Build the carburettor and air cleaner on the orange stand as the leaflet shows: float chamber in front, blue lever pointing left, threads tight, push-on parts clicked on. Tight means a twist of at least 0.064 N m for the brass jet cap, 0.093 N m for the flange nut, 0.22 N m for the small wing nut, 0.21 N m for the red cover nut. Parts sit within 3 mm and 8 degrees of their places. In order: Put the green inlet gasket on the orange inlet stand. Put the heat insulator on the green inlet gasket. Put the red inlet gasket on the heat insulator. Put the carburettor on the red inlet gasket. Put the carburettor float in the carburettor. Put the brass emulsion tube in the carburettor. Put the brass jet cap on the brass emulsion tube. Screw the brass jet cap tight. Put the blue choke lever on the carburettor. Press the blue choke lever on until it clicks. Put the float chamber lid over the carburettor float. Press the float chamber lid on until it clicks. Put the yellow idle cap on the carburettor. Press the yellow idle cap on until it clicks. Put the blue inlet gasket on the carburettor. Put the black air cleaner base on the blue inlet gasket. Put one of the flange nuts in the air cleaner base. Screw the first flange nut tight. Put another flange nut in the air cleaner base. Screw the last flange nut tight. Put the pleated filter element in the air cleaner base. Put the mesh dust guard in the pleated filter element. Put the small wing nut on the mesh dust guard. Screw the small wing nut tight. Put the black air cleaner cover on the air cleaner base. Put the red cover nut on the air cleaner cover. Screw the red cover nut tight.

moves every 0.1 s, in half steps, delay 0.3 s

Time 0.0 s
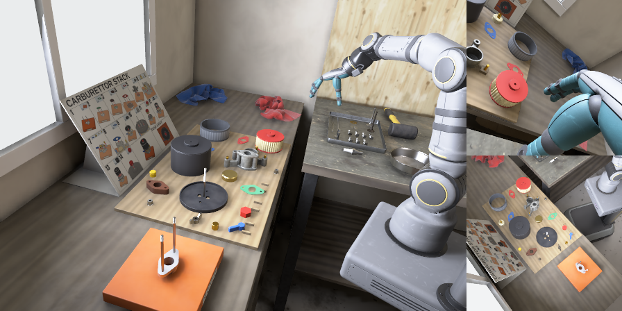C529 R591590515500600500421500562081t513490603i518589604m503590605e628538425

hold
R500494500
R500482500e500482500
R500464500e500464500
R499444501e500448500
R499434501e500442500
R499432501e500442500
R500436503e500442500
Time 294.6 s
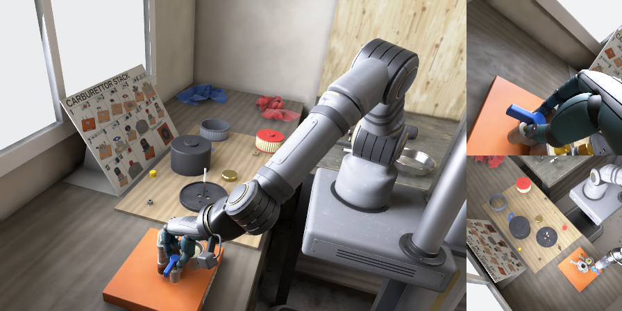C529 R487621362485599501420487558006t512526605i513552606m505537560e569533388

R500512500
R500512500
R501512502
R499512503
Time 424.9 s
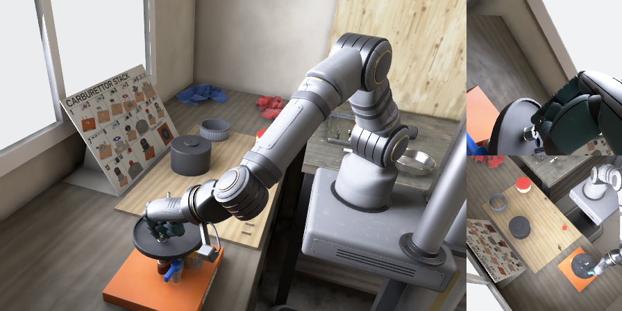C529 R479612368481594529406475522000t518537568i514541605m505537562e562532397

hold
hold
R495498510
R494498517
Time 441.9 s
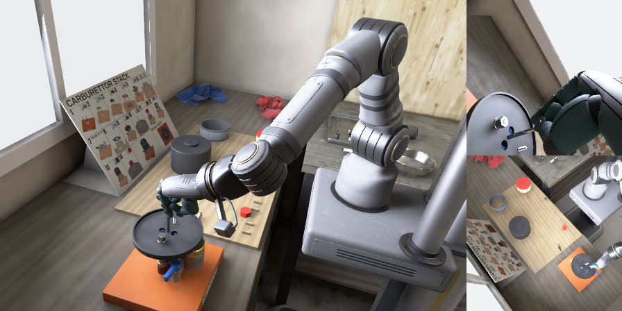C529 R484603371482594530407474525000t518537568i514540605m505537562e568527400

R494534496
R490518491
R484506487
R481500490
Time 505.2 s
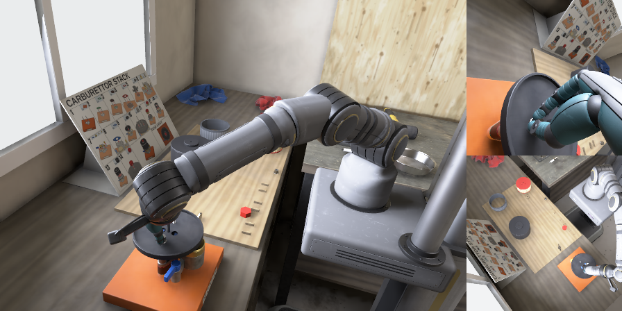C529 R478616371515599507459500591000t513530603i514546605m505538553e550553386

hold
hold
Rt500518492i504480490
R505498502
Rt500517493
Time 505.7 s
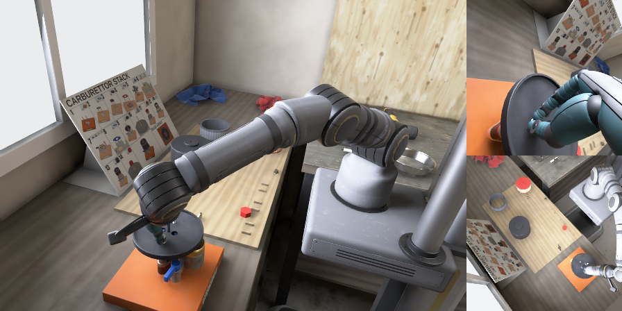C529 R478616371514599507459499591000t515533602i514544604m505538553e550554386

Rt499512495i502487493m500500501
Rt498500500i500500499m500499504
Rt497491502i498511502m500499508
Rt496489502i497513502m500500506
Rt495487502m500500505
Rt495488502i499505500
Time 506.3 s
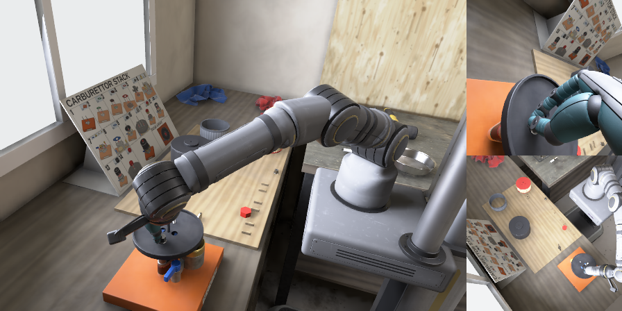C529 R478616371514599507459499591000t516534602i517542604m505537554e550554386

Rt498495501
Rt500500501i499500500m500500501
Rt501502500
hold
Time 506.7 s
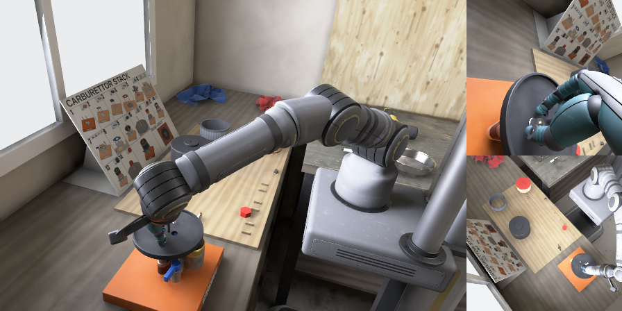C529 R479616371514599507459499591011t512523604i514555606m505537561e550554386

hold
R503500503499482498500
R508500503499462498500
R508498503499436498500
R507498502500418500500
R504498500500408500500
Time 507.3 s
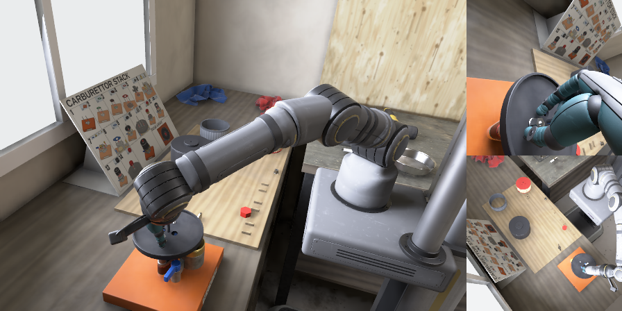C529 R479616371515599507458499591010t513523605i513555606m505537562e551553386

R504498500500402500500
R504498500500400500500
R504498500500398500500
R504500500500402500500
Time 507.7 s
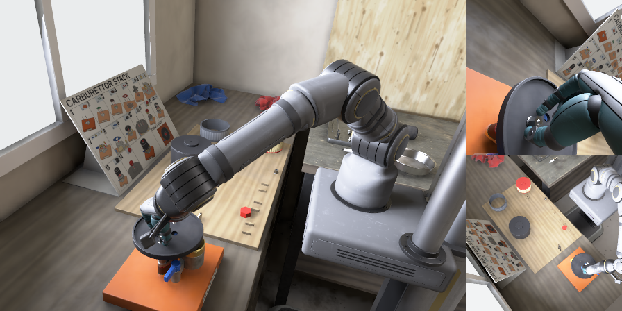C529 R479616371511599512427500569010t513523605i513555606m505537562e557542389

R504498500500406500500
R503498501500420500500
R501498502500434500500
R501498502498458501500
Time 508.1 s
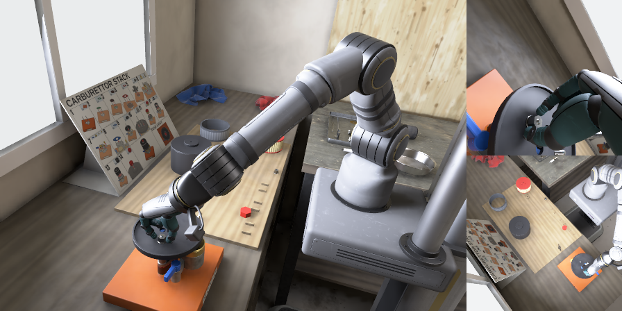C529 R480616371504598517402500521010t513523605i513555606m505537562e563532396

Rt500504500i500496500
Rt500506500i500494500
Ri501494500
Rt500501500i501494500
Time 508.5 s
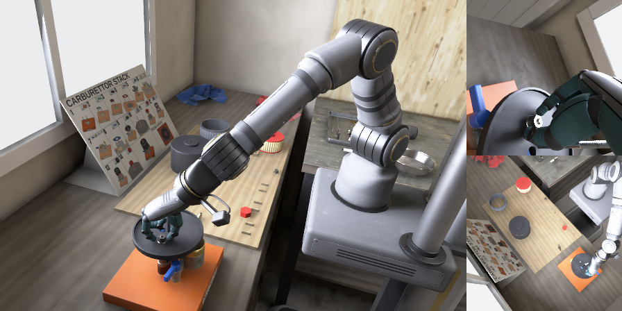C529 R480616371497598518402500483010t513523605i513555606m505537562e565528402

R499500503500500500500t500506498i501494498
Rt501516494i502485494m500500498
Rt503523491i504480490m500500497
Rt501516495i502487495
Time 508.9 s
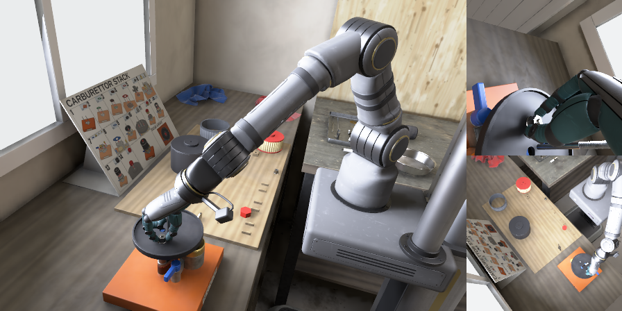C529 R480616371496599517402500479005t513526605i513550606m505537562e565527403

Rt501513496i502490496m500500497
Rt499513495i502488495
Rt499516494i503485494m500500497
Rt499518493i503483492
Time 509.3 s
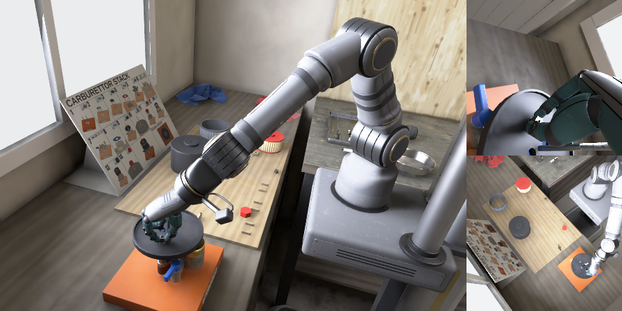C529 R480616370496599517402500479000t515529604i513547605m505537560e565527403

Rt499520492i503481491m500500497
Rt500522490i502479489
Ri500481490m500500498
Ri502480490m500500498
R497498510500510500500
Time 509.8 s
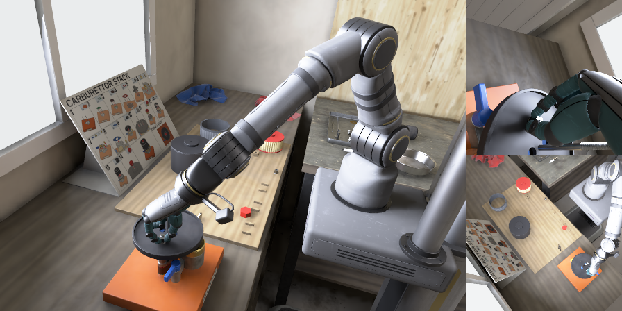C529 R480616370496599517402500479000t515530604i518546605m505537556e565527403

R498498511500520500500
R495498510500530500500
R495498510502538499500
R496498512502542499500
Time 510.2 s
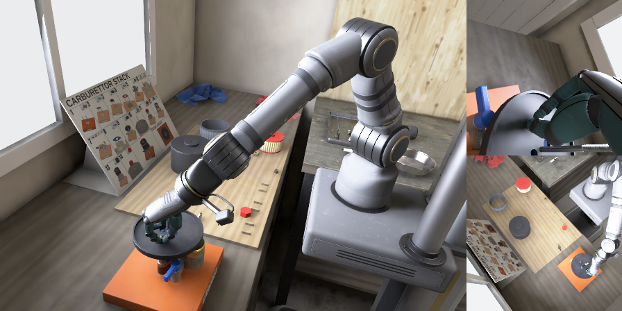C529 R480616370496599516402500479000t516532603i514546604m505537554e565527403

R498498511502544499500
R499498513500544500500
R499498513500546500500
R503498514502546499500
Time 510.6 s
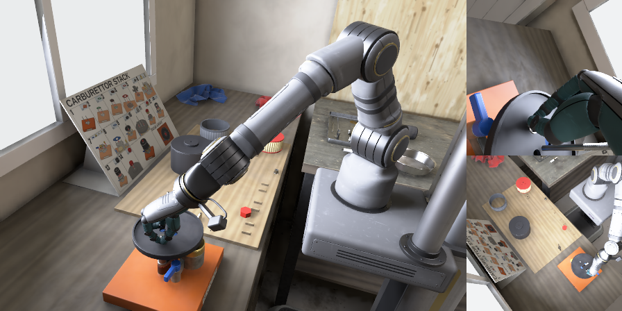C529 R480616369499599517400500496000t517534602i514544604m505537553e565529400

R503498512502546499500t498510495i504482490m500501499
R503498514502546499500
R505498513502546499500t494493505i499505502m500499509
R505498513502546499500m500499510
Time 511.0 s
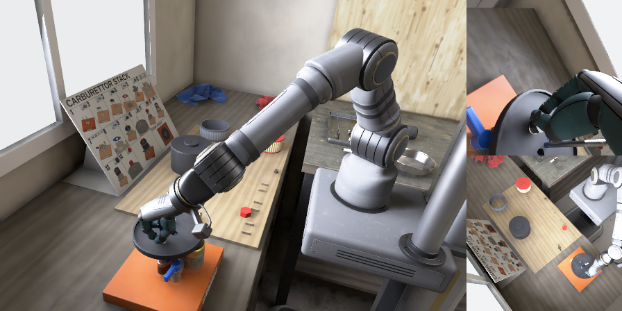C529 R479616370503599516401500516000t518541600i514544604m505537553e563531396

R504500511500544500500t493495504
R504502509502544499500t493495502i500496499
R504502509502544499500t494504498i503486495m500500499
R504504509502544499500t495513493i504478490m500500497
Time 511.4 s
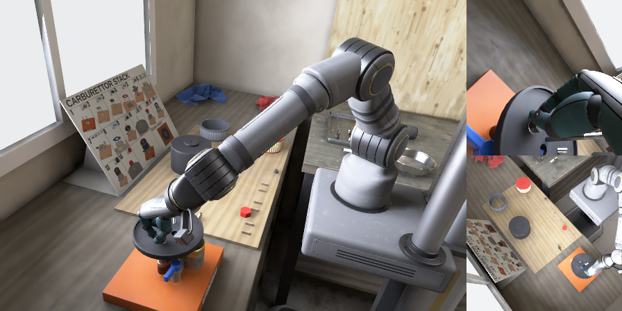C529 R479616370507599515408500538000t520541601i514546605m505536557e561535393

R505502507500540500500t495515491i504476488
R506500504500534500500m500500497
R507500502500528500500m500500497
hold
